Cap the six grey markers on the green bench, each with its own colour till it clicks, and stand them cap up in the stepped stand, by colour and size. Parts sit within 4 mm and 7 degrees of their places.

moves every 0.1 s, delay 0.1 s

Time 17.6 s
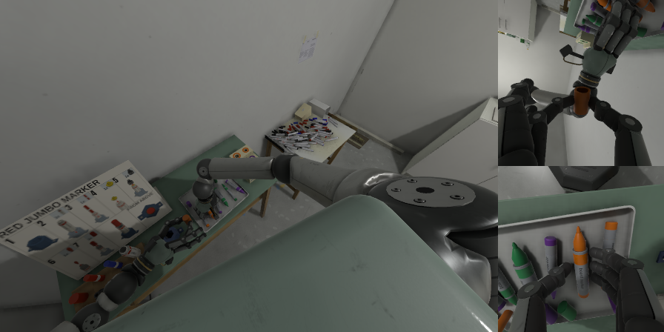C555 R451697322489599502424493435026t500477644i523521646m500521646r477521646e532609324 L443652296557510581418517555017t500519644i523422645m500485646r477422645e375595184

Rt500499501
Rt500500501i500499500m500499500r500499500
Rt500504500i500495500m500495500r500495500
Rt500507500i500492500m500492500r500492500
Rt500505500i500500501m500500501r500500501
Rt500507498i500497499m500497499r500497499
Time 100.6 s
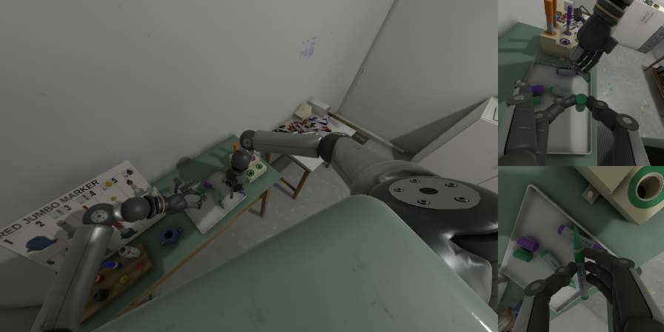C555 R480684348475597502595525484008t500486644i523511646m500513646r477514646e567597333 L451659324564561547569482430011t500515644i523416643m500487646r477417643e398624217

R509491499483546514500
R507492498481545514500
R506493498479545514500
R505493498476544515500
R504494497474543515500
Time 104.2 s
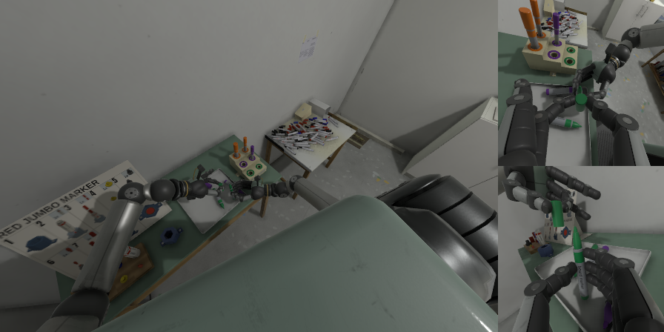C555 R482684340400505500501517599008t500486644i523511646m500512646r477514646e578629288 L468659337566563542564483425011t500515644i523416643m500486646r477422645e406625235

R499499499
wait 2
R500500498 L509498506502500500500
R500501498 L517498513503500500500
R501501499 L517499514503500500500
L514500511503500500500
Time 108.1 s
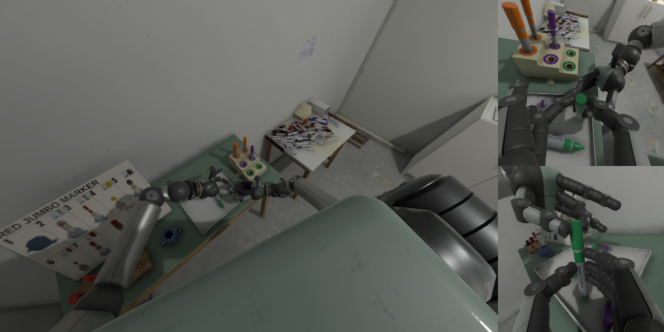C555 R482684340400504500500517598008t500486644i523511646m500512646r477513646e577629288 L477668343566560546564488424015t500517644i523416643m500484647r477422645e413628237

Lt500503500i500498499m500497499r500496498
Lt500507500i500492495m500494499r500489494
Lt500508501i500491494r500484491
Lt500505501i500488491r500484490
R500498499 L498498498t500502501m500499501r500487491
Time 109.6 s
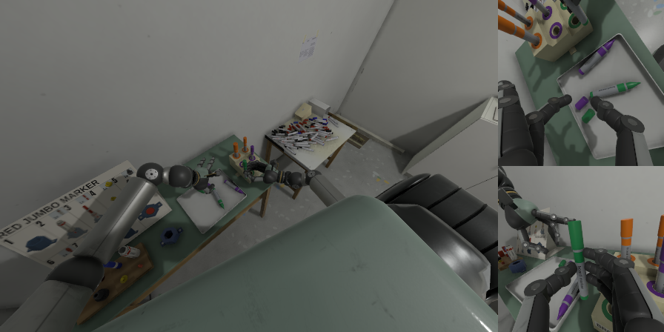C555 R500669363404501527527510596008t500486644i523511646m500512646r477513646e586629279 L455669349519588543507543410028t500524645i523401632m500478647r477398629e402614253

R531501533504513501500 L483526513496521532500e517480536
R527506529503512501500 L487526509494518527500
R517511519502509501500 L492522505495513519500
R508513508502506500500 L496516502497508511500
R502507501i500486494m500482491 L498508499499504505500
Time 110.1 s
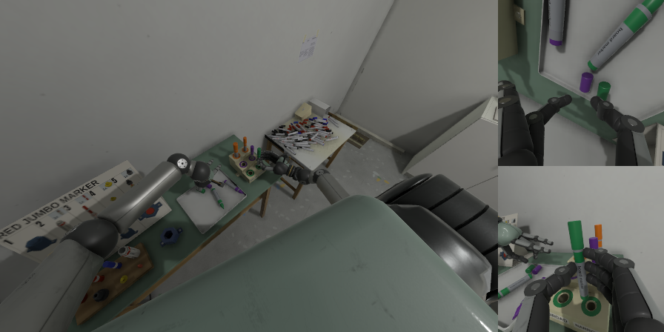C555 R515671380412498547547506588008t500486644i523511646m500512646r477513646e585628282 L446683355484592536454525415028t500524645i523401632m500478647r477398629e410604270

R499501498500501500500
R499499498 L500499498
hold
hold
hold
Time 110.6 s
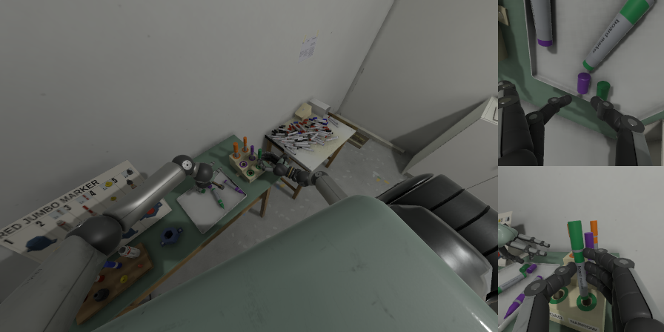C555 R516673381413497549549506587008t500486644i523511646m500512646r477513646e584629282 L446685356481592535450522416028t500524645i523401632m500478647r477398629e411604271

hold
hold
hold
R499498499
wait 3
R500499499501500500500 L501506502494501500500
R500500499 L502512505488502500500
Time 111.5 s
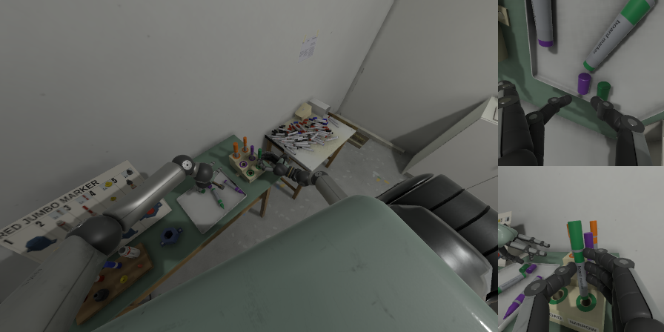C555 R516673381413497549549506587008t500486644i523511646m500512646r477513646e584629282 L446685356481592535450522416028t500524645i523401632m500478647r477398629e411604271

R501504500501500500500 L502514505488502500500
R500507500 L501513503491501500500
R499507499 L500507500495501500500
R499506498
R499504497 L499498498500500500500
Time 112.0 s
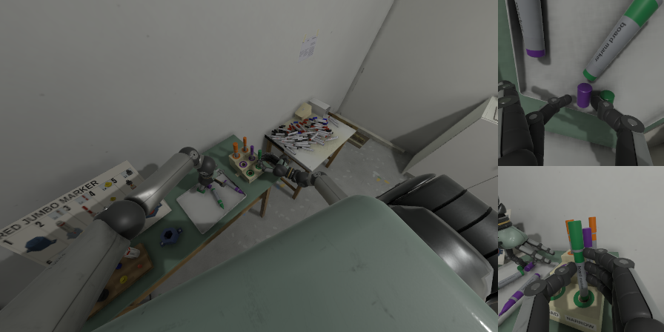C555 R516676381413496549549505587008t500486644i523511646m500512646r477513646e583628284 L446692357482596519448507415028t500524645i523401632m500478647r477398629e424600279

L499499498
hold
hold
R500503499 L500502499
R499508499 L500505499501500500500
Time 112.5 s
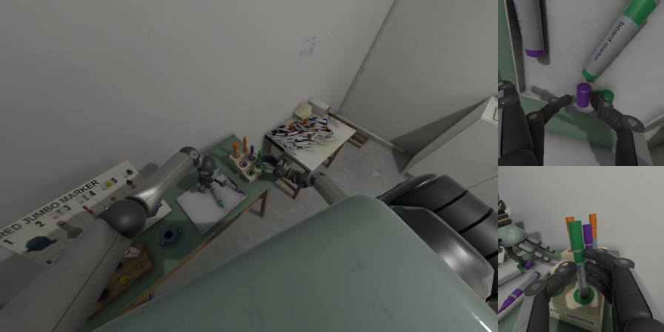C555 R516678381413497549549504587008t500486644i523511646m500512646r477513646e583628286 L447692358482597519448506415028t500524645i523401632m500478647r477398629e425600280

R499510499 L501505501
R500509499 L502503503
R500506499 L502503502
R500504498 L501504499
R499501498 L499503498
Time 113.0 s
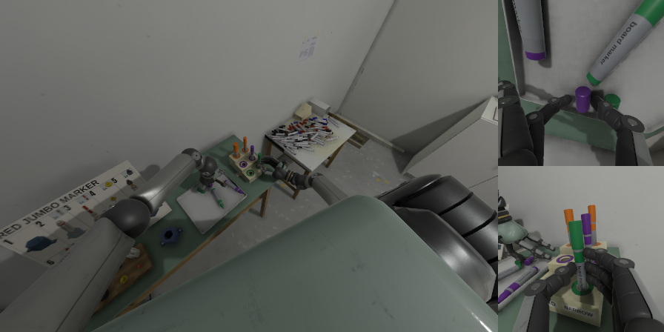C555 R516683381413497549549505587008t500486644i523511646m500512646r477513646e581627290 L447695359482596519448507415028t500524645i523401632m500478647r477398629e427600280

L499502499
hold
hold
hold
hold
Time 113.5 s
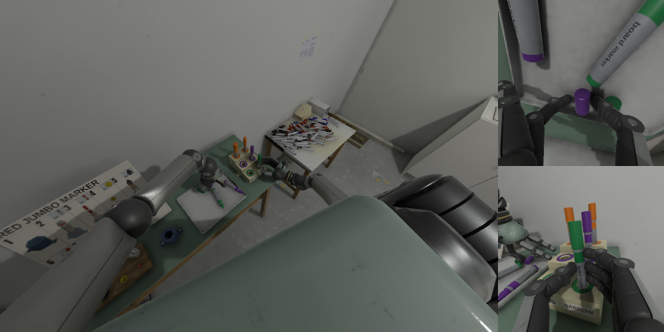C555 R516684381413497549549504587008t500486644i523511646m500512646r477513646e581627291 L447696359481596519448507415028t500524645i523401632m500478647r477398629e428600281

Rt500519492i500489496m500486494r500490496 Lt500498500i500496497m500502500
Rt500507498i500496499m500495498r500496499 Lt500495500m500506500
Rt500499500i500501500m500501500r500501500
L500501498t500495500m500506500
Rt500500499i500501500m500501500r500501500 Lt500499499m500502499
Rt500500499i500501500m500501500r500501500 Lt500489496i500502502m500517493r500503502
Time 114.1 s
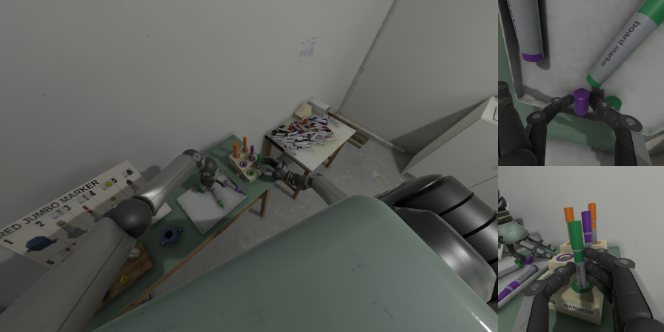C555 R516684381413497549549504587012t500483645i523513647m500513646r477514646e581627291 L447696359481596519448507415021t500521645i523398629m500482647r477398629e428600281

Rt500498500i500503500m500503500r500503500 Lt500479491i500505505m500532483r500506505
Rt500494500i500508500m500506500r500506500 Lt500471486i500506505m500541475r500506505
Rt500493500m500506500r500506500 Li500507505m500539476r500506505
Rt500496500r500504500 Li500506505r500506505
Li500507505r500507505
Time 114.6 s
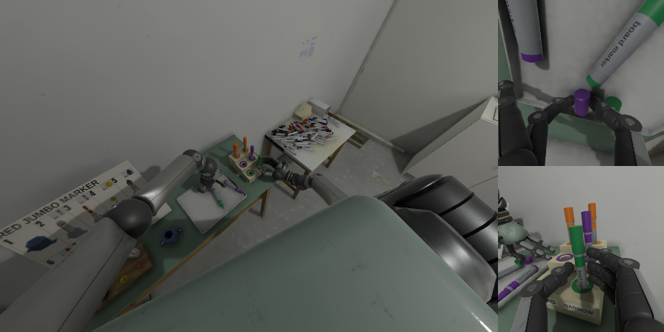C555 R516683381413497549549504587021t500479645i523519647m500518646r477519646e581627291 L447696359481596519448507415017t500519644i523404634m500485646r477404634e428600280

Li500507504r500507504
R501498498 L500498498i500506504r500507504
R508494494 L500491498i500507504r500507504
R515490489501500499500 L499482499t500475488i500507504m500536478r500507504
R516490484505500494500 L499479498503497499500t500481492i500507504m500529485r500507504
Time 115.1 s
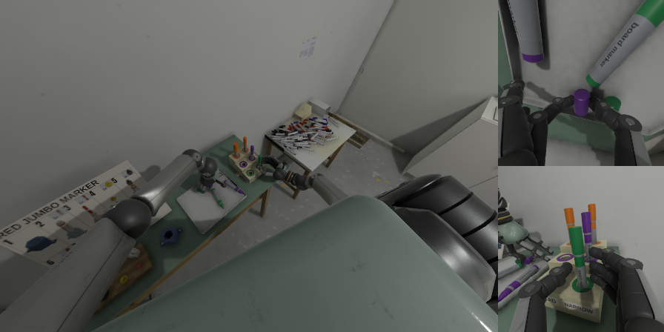C555 R518683380413497549549505587025t500477645i523521647m500521646r477521646e582627289 L447695359481596519448507415017t500519644i523413641m500485646r477414641e427600280

R514491481509500489500 L500480496505493497500t500487495i500506503m500520491r500507503
R508491480512500484500 L501483495506491496500t500487496m500519492r500506503
R503492480515500481500 L500485495507490495500
R498494481517499478500 L501488494508489494500r500501501
R495495482519497476500 L501488493508488494500e483508485
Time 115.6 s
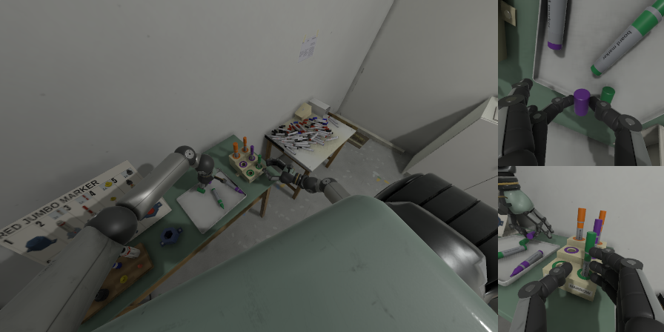C555 R524679371414509550547477585025t500477645i523521647m500521646r477521646e592627272 L448685358484595526460518410018t500520645i523421645m500484646r477423646e418603276

R491494481521495472500 L501487492509487493500e483508484
R487495480523493468500 L502487492509487492500
R483495479525489465500 L502487491509487491500
R479495480526485463500 L502487491510486490500
R476495481526481461500 L502486490510485489500
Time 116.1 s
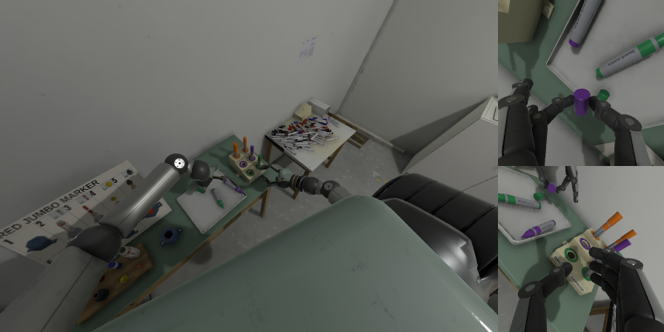C555 R518677361420536549509428568025t500477645i523521647m500521646r477521646e602621261 L449678355490592538486537408018t500520645i523421645m500484646r477423646e409609266

R475497483524479461500 L502486489510485488500t500485494i500501500m500521491r500499499
R474498485523476462500 L503485489511483486500t500487495m500519492
R474499486521474464500 L503485487511483485500r500500499
R476499489517475468500 L503485487511483484500t500484493m500523489
R478500492513476472500 L503485487511483482500t500487495m500519492e482505469
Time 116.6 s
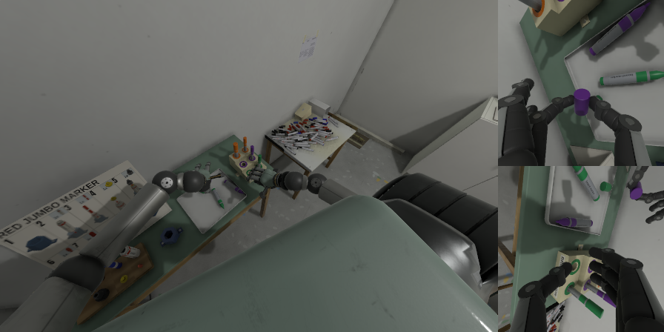C555 R505676352438567542434427519025t500477645i523521647m500521646r477521646e607617272 L450670350497584554524553418018t500520645i523422645m500484646r477422645e401615250

R481501494510478476500 L504485487511484482500t500484494m500523490e483502471
R482501495508479478500 L503486487510485481500t500487495i500501500m500519492
R482501496506479480500 L504486487510485480500t500484494m500524490
R482502498505479481500 L503486487510485480500t500481492m500528486
R482503499504479482500 L504486488509486478500t500479490i500499500m500532483
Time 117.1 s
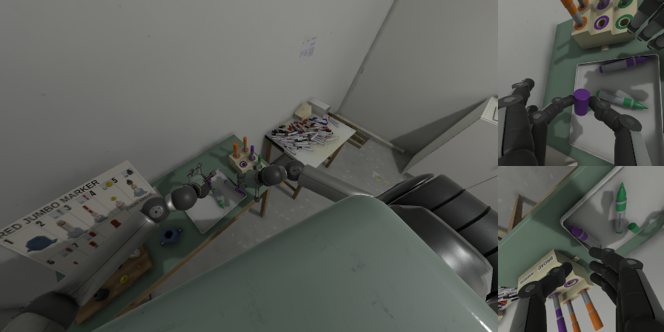C555 R495678349457583534411465473025t500477645i523521647m500521646r477521646e597619291 L453662344506572569565550443018t500519644i523423645m500484646r477423645e394618233

R483503500504479483500 L504486488509486476500t500476488m500535480e496504471
R482504502503478483500 L503486487509486474500t500474487m500538477e498504470
R482506504502478483500 L503487487509487474500t500473486m500540475e502505469
R482507507501478484500 L504488488509488473500t500476489i500501500m500537479e505506470
R485509509500481486500 L503490490507490475500t500474487m500540475
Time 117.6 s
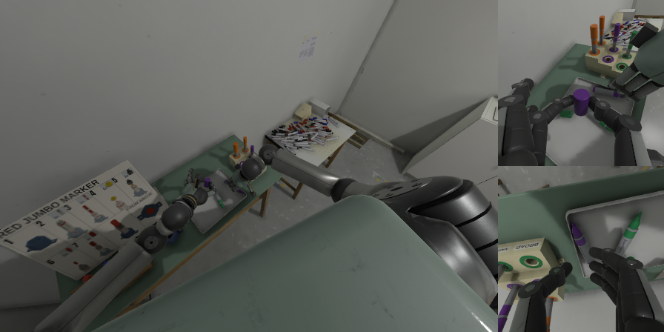C555 R485680350473593526424496435025t500477645i523521647m500521646r477521646e576620308 L455655337515554582593519470017t500518644i523422645m500484646r477423645e393620216

R490509509499486490500 L502493493506493479500t500476488m500537478r500500501
R495508506499491494500 L502496496504495485500t500481492i500502501m500530485r500502501
R498505503 L501499497502497492500t500488496i500503501m500521491r500504502
R500501500 L501499498i500501501m500520492r500502501
Lt500488496
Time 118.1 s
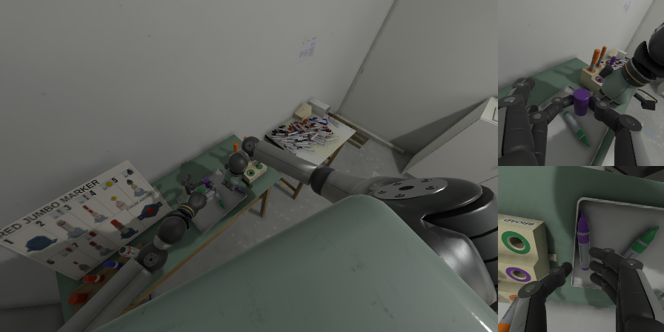C555 R480685354483597520442507419025t500477645i523521647m500521646r477521646e563618316 L456651334521541589598488483017t500519644i523424646m500484646r477424646e395622207

Li500498499r500498499
hold
hold
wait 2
R501500499 L502500500
hold
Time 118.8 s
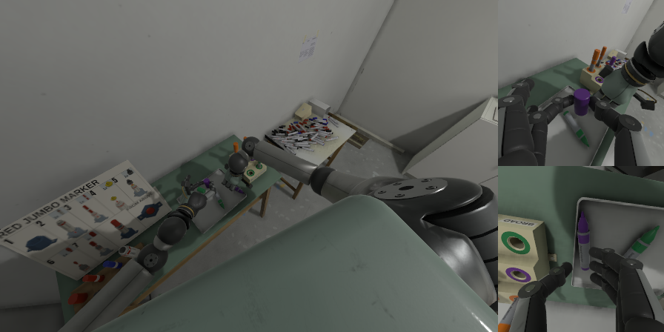C555 R480685354483597520441507419025t500477645i523521647m500521646r477521646e563618316 L456651334521540589598488483018t500519645i523423645m500484646r477423645e395622207

hold
L501499499
hold
R501500499500500499500
R502506497496500496500
R502512495491500494500e478494510
R501514495491500493500e478490514
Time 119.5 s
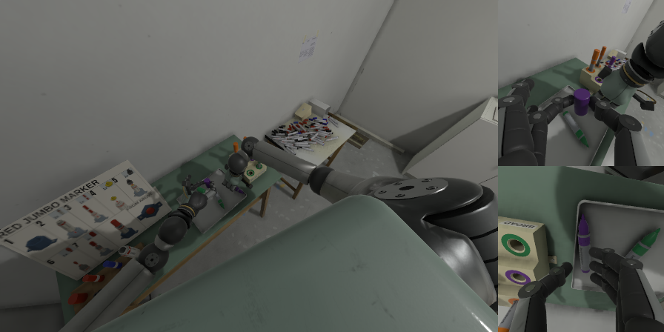C555 R481687354486597518442506419025t500477645i523521647m500521646r477521646e561618316 L456652335521540589598489483018t500519645i523423645m500484646r477423645e396623207

R501513497493500494500e482489514
R500512498496500497500e489492509
R501510498e496495505
R500505497
R498500496
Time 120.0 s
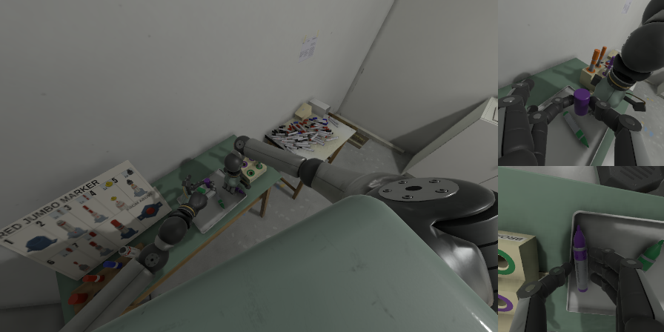C555 R482694352494600507442502419025t500477645i523521647m500521646r477521646e555614321 L456652335521540589598488483018t500519645i523423645m500484646r477423645e396623207

R496500495
R496500494
R496500492
R496502492
R498503495
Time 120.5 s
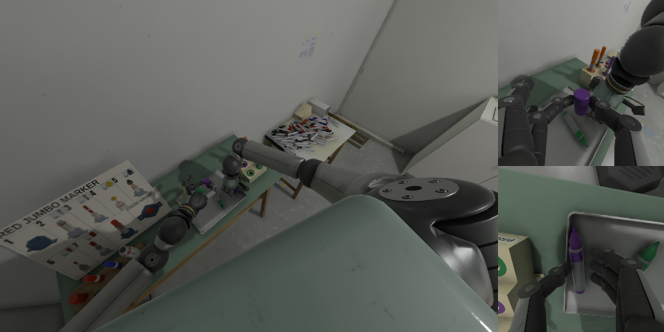C555 R479695350494600507442502419026t500476645i523521647m500521646r477521646e553614321 L456652335521541589598488483018t500519645i523423645m500484646r477423645e396623207

R500505497
R500506498
R500507498t500502500
hold
Rt500502501
